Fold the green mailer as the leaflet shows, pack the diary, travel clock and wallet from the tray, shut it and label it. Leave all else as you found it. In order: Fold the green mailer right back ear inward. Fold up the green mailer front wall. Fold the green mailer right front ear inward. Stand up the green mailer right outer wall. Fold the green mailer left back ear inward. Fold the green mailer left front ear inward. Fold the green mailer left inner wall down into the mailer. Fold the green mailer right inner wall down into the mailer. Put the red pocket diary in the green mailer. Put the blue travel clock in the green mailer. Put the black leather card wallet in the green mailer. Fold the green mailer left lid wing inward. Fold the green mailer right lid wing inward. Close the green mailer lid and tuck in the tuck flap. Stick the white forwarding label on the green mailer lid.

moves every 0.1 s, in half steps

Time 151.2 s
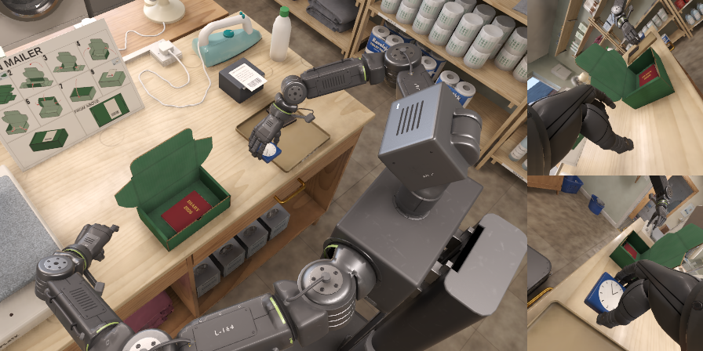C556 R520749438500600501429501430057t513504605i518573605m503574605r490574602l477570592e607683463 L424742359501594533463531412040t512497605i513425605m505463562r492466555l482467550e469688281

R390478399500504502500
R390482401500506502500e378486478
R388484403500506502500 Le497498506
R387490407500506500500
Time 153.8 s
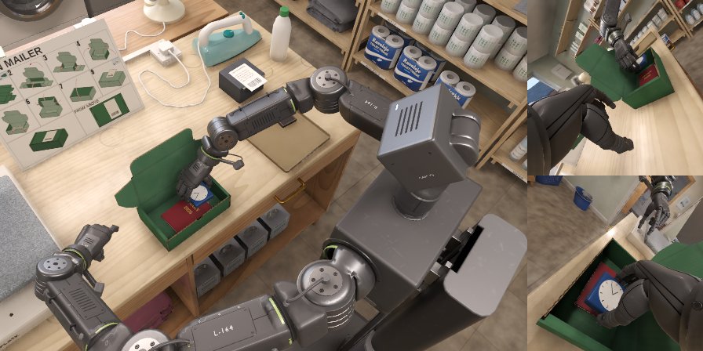C556 R474756404501600500424501435057t513504605i518573605m503574605r490574602l477570592e557689442 L424742359501594533463531412040t512497605i513425605m505463562r492466555l482467550e469688280

R504562499
R504546501
R504526501
R504512501
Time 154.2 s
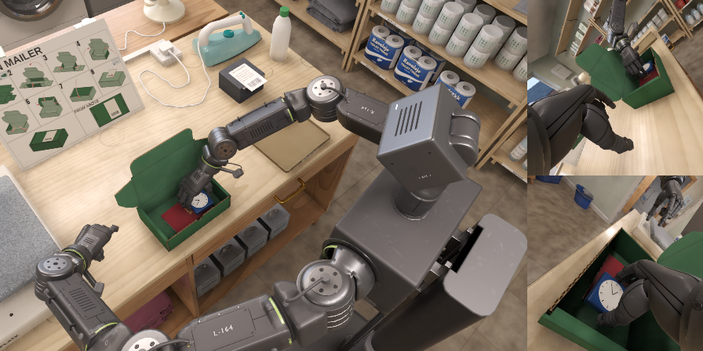C556 R474764403500600500424500435057t513504605i518573605m503574605r490574602l477570592e557694440 L424742359501594533463531412040t512497605i513425605m505463562r492466555l482467550e469688280

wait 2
Rt499515500i499491500m500496500
Rt500505500i500497500m500499500r500499500
Rt500499500i500501500m500501500r500501500l500501500
Rt500499500m500502500r500502500l500502500
Rt500499500i500502500m500502500r500503500l500503500
Rt500498500i500503500m500503500r500503500
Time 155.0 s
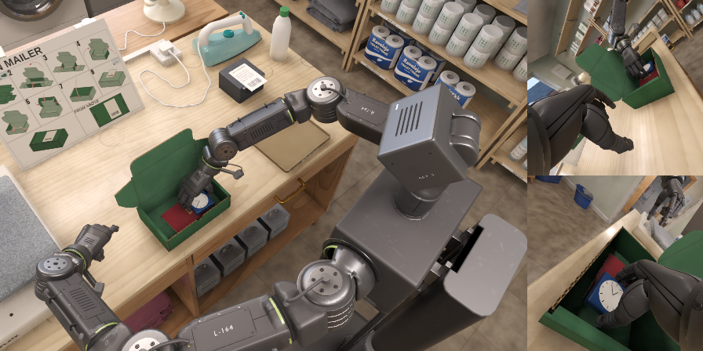C556 R474765403500600500424500435061t513501605i518575605m503575605r490576602l477572592e557694440 L424742359501594533463531412040t512497605i513425605m505463562r492466555l482467550e469688280

Rt500496500i500506500m500506500r500505500l500505499
Rm500507500l500509498
Rt500498500m500507501r500503500
Rm500505501
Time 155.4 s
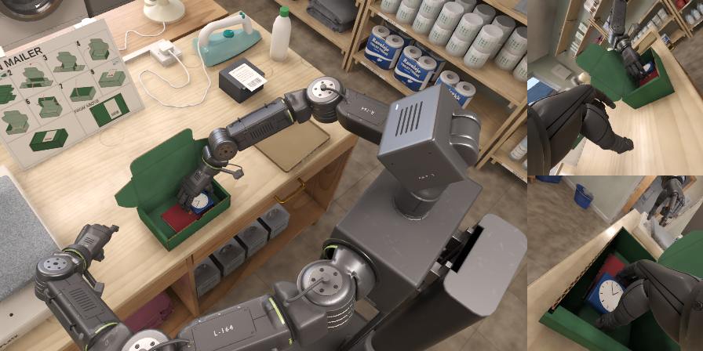C556 R474765403500600500424500435071t513497604i518581605m503581605r489581602l477581589e557694440 L424742359501594533463531412040t512497605i513425605m505463562r492466555l482467550e469688280

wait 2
R502494500
R502456500
R506414503t500499500i500501500m501502500r500501500l500501500
R522394515m500499500e520432533
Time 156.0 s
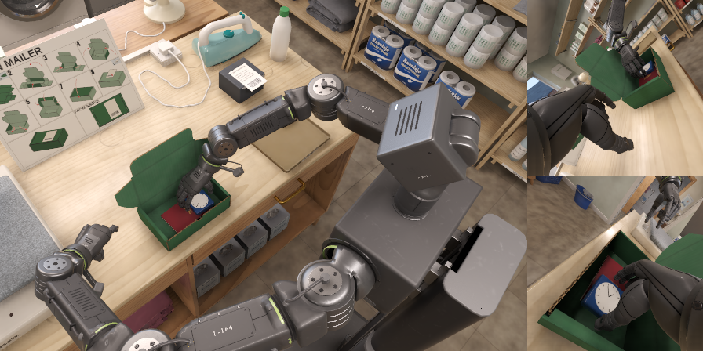C556 R474760404500600500424500435072t513497604i518581605m503584606r489581602l477582589e557691441 L424742359501594533463531412040t512497605i513425605m505463562r492466555l482467550e469688280

R542402532500502502500
R570434553m500498500
R593462573498504500500
R608482587e604484566
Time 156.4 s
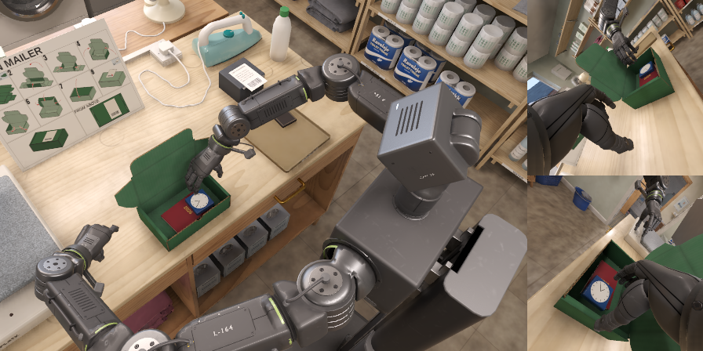C556 R482748410499600500423500436073t513497604i518582605m504582606r489582602l477581589e566682450 L424742359501594534463531412040t512497605i513425605m505463562r492466555l482467550e469688281

R615492594500504498500e613488561
R614496597500504498500e620490554
R610500601500504500500e619502544
R603500608500504500500e616504535
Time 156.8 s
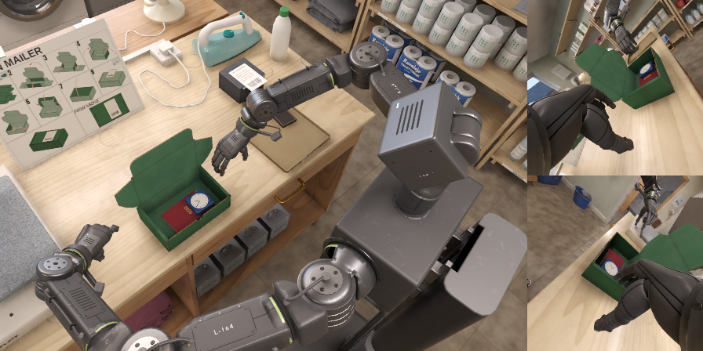C556 R499747425500600500422500438073t513496604i518582605m504582606r489582602l477581589e585680460 L424742359501594533463531412040t512497605i513425605m505463562r492466555l482467550e469688281

R594502615
R585506624500504498500
R576506629
R570508632e564518504
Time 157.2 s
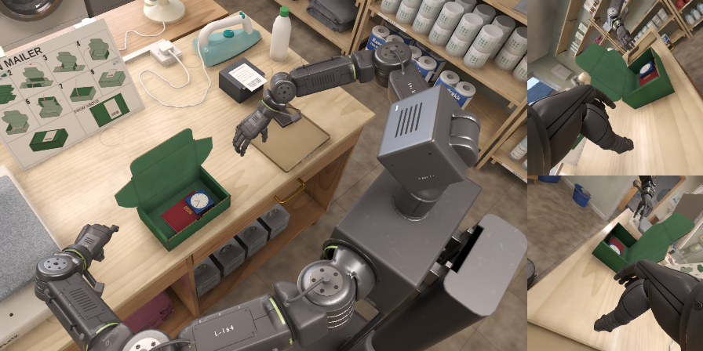C556 R513747444499600500421500439073t513496604i518582605m504582606r489582602l477581589e601683463 L424742359501594533463531412040t512497605i513425605m505463562r492466555l482467550e469688280

R567510634e548512502
R565508635
R565508635500502500500
R565508633
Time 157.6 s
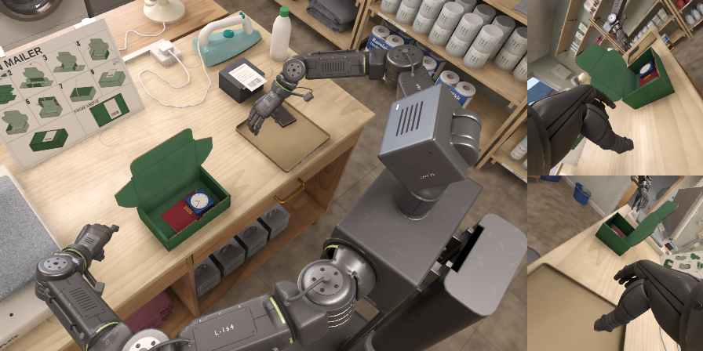C556 R523749465500600500420500440073t513496604i518582605m504582606r489582602l477581589e609685463 L424742359501594533463531412040t512497605i513425605m505463562r492466555l482467550e469688280

R565508633
R566510632e488512498
R562512627
R550530599502502498500
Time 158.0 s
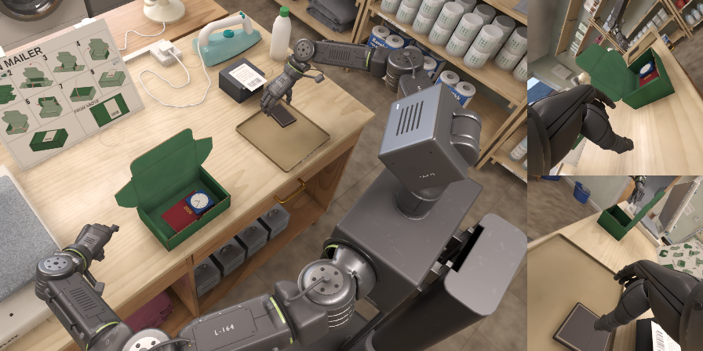C556 R533750487500600499420499440073t513496604i518582605m504582606r489582602l477581589e609687463 L424742359501594533463531412040t512497605i513425605m505463562r492466555l482467550e469688281

R534546567
R518544533
hold
R504510502
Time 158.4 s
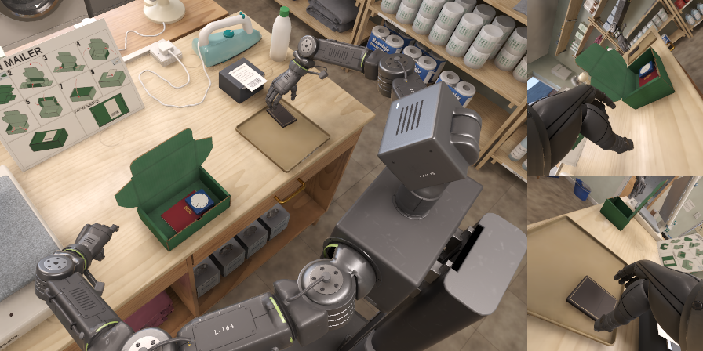C556 R537756495500600500420500441073t513496604i518582605m504582606r489582602l477581589e605691462 L424742359501594533463531412040t512497605i513425605m505463562r492466555l482467550e469688281

hold
hold
hold
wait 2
R501498496
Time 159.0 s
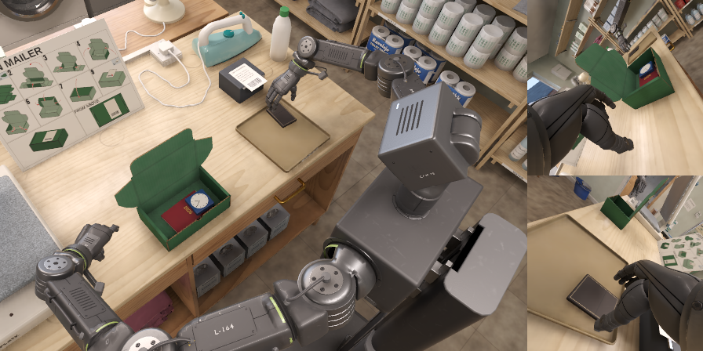C556 R537757495500600500419501441073t513496604i518582605m504582606r489582602l477581589e605691462 L424742359501594533463531412040t512497605i513425605m505463562r492466555l482467550e469688281

hold
hold
hold
R503520490500496502500
R504542484500492502500
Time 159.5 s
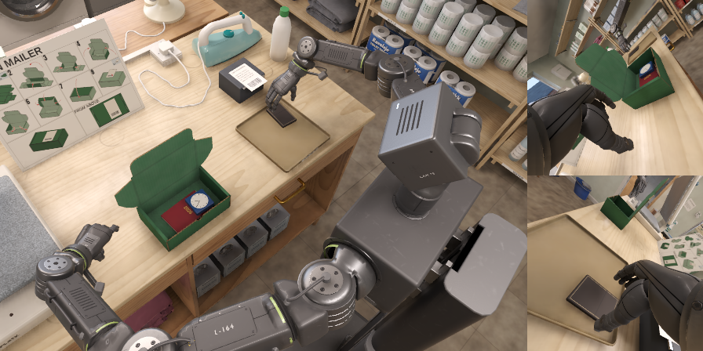C556 R537757495500600500420500440073t513496604i518582605m504582606r489582602l477581589e605691462 L424742359501594533463531412040t512497605i513425605m505463562r492466555l482467550e469688281

R504552484500490500500
R503548490500494500500
R503538494
R502530496
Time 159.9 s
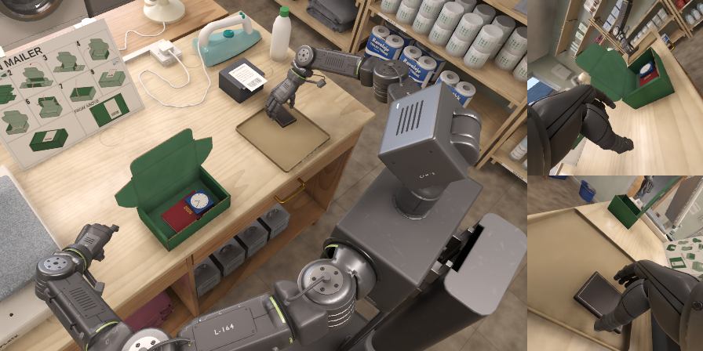C556 R537765493500600500422500437073t513496604i518582605m504582606r489582602l477581589e603696461 L424742359501594533463531412040t512497605i513425605m505463562r492466555l482467550e469688281

R504520499
hold
R502502498
Rt500503500i500497500m500498500r500498500l500497501
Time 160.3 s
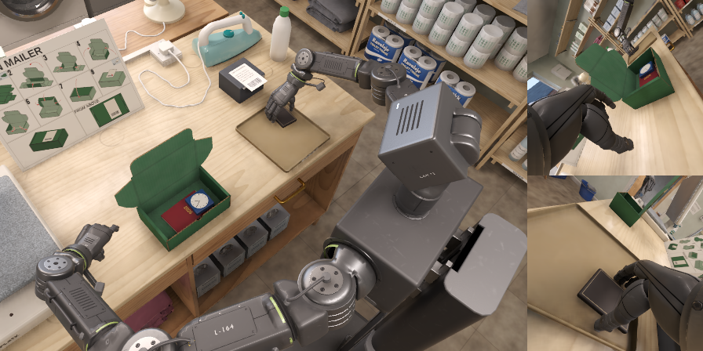C556 R538768493500600500422500437073t513496604i518582605m504582605r489582602l477581589e602697461 L424742359501594533463531412040t512497605i513425605m505463562r492466555l482467550e469688281

Rt500508500i500491500m500492500r500492500l500492502
Rt500512500i500488500m500488500r500489500l500495502
Rt500503500i500499500m500499500r500495500
Rt500509500i500497500m500500499r500497500l500500499
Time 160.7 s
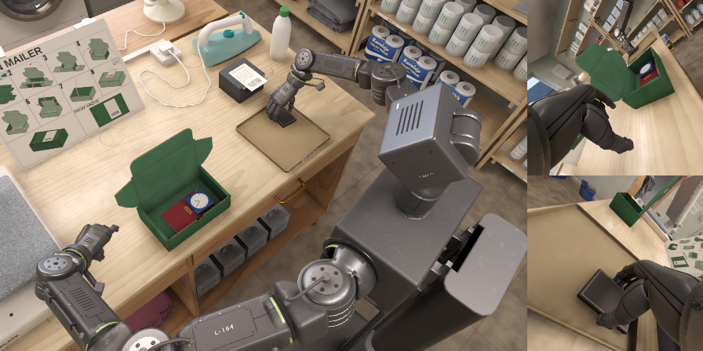C556 R537768493500600500422500437059t513503604i518574605m504574605r489573602l477574592e602697461 L424742359501594533463531412040t512497605i513425605m505463562r492466555l482467550e469688281

Rt501517500i500493501m500500499
Rt501520499i500490500m500496500
Rr500497500
Rt500518498i500487499m500494500r500496500l499500499
Rt500518498m500494499l499500499
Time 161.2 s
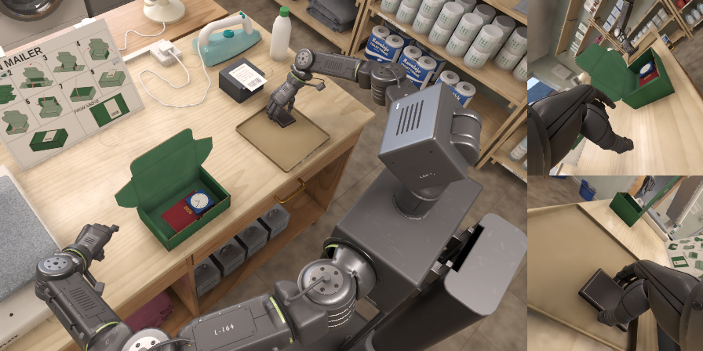C556 R538768493500600500422500437055t513507605i518574605m504574605r489574602l478570593e602697461 L424742359501594533463531412040t512497605i513425605m505463562r492466555l482467550e469688281

Rt500519498l499500499
Rr500496500l499502498
hold
hold
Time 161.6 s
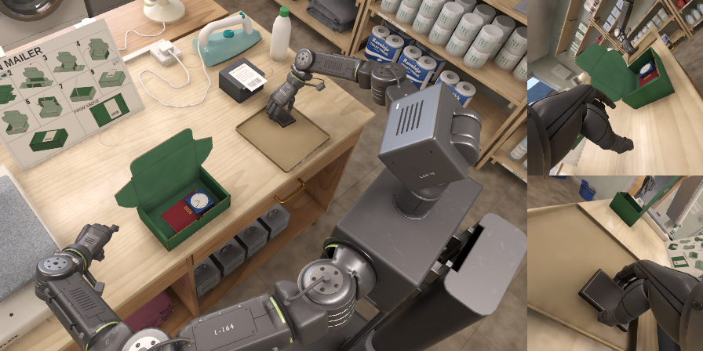C556 R537768493500600500422500437054t513507605i518573605m504573605r489572602l477569592e602697461 L424742359501594533463531412040t512497605i513425605m505463562r492466555l482467550e469688281

R501470496
R499444492e517466510
R488430468
R477436443
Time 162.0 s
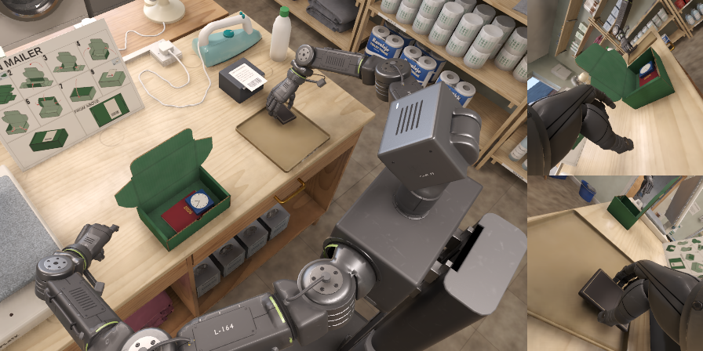C556 R537762492500600500422500437054t513507605i518573605m504573605r489572602l477571591e605693462 L424742359501594533463531412040t512497605i513425605m505463562r492466555l482467550e469688281

R461450410
R450462389500498502500
R444470374e510474503
R443474368
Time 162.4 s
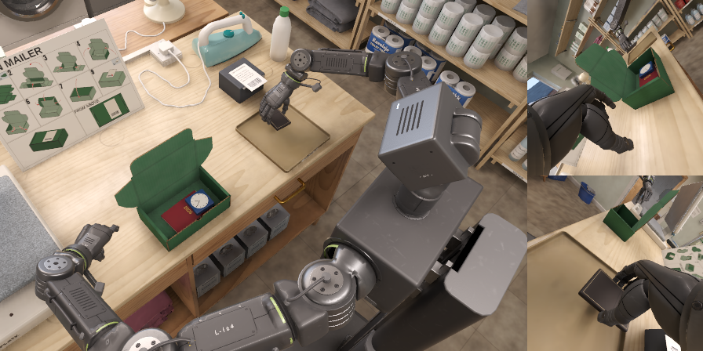C556 R530755477500600501422501437054t513507605i518573605m504573605r489572602l477571591e610689463 L424742359501594533463531412040t512497605i513425605m505463562r492466555l482467550e469688281

R441476367500500502500
R441476365500500502500
R441476367
R441476367502498502500e448476499
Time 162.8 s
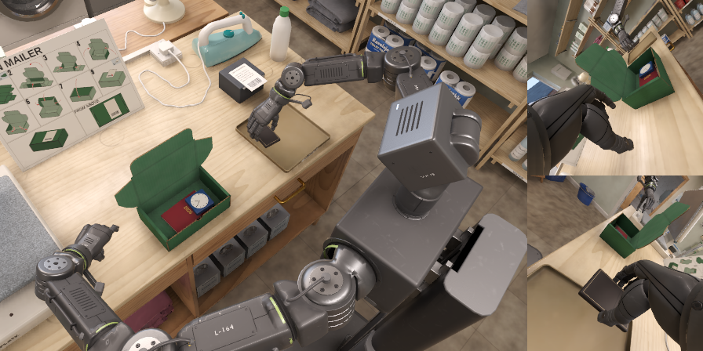C556 R520751456499600502422501437054t513507605i518573605m504573605r489572602l477571591e607685463 L424742359501594533463531412040t512497605i513425605m505463562r492466555l482467550e469688281

R441476367
R438476369
R434478374
R425482379500498502500
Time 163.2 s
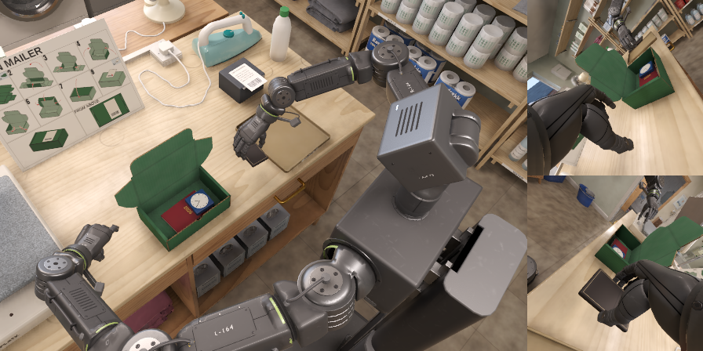C556 R510748436499600502423501436054t513507605i518573605m504573605r489572602l477571591e596681462 L424742359501594533463531412040t512497605i513425605m505463562r492466555l482467550e469688280

R416486386e393482472
R407490395501498504500
R402494403
R401498411
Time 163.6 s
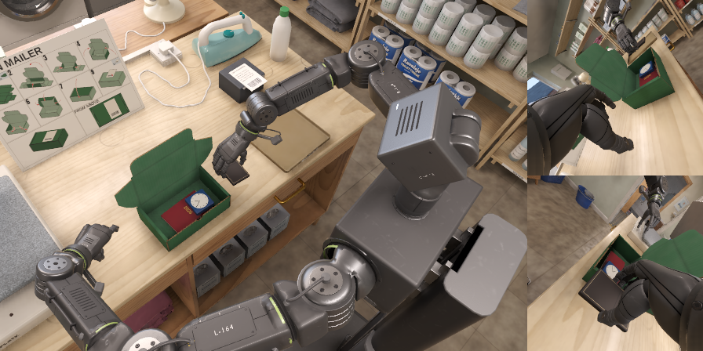C556 R495746418498600503424501436054t513507605i518573605m504573605r489572602l477571591e579679457 L424742359501594533463531412040t512497605i513425605m505463562r492466555l482467550e469688281

R404502419502500502500
R407504425e401516437
R410506432e406516431
R411506436e414518428
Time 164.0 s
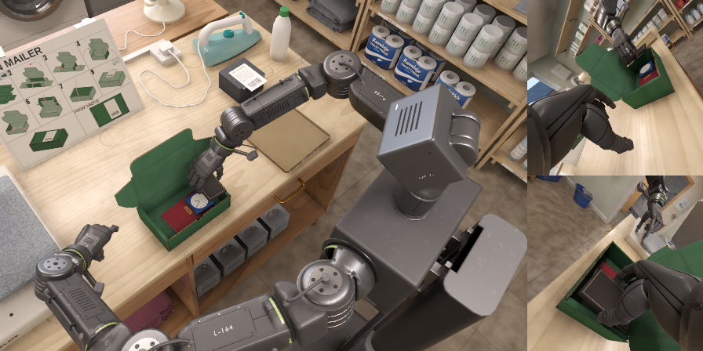C556 R479747406498600504424501435054t513507605i518573605m504573605r489572602l477571591e563681448 L424742359501594533463531412040t512497605i513425605m505463562r492466555l482467550e469688280

R413508438e417524423
R413510438e424532418
R413510438501500504500
R417508443
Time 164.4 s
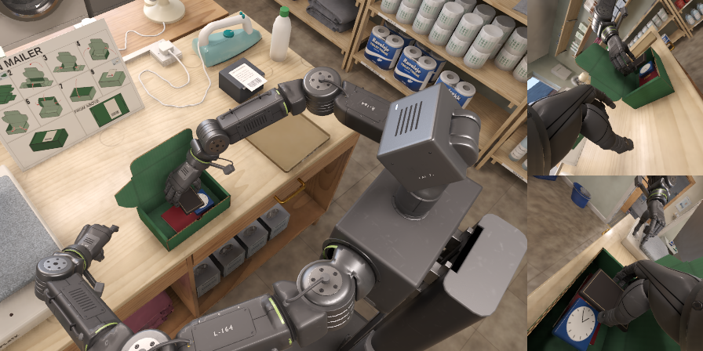C556 R465748396498600504424501435054t513507605i518573605m504573605r489572602l477571591e550685435 L424742359501594533463531412040t512497605i513425605m505463562r492466555l482467550e469688280

R441506458e455538428
R469502478500500502500
hold
hold
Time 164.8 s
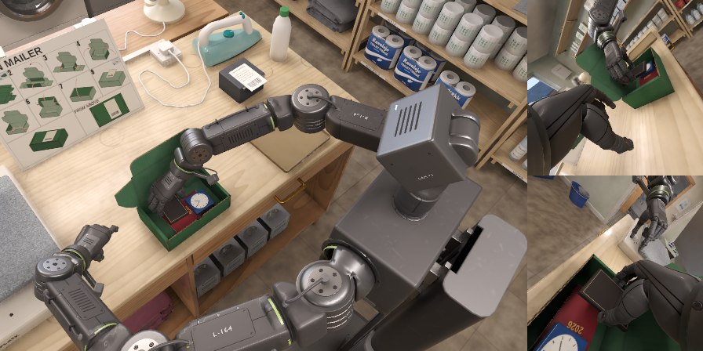C556 R457749390497600504424500435054t513507605i518573605m504573605r489572602l477571591e545689427 L424742359501594533463531412040t512497605i513425605m505463562r492466555l482467550e469688280

hold
hold
hold
hold
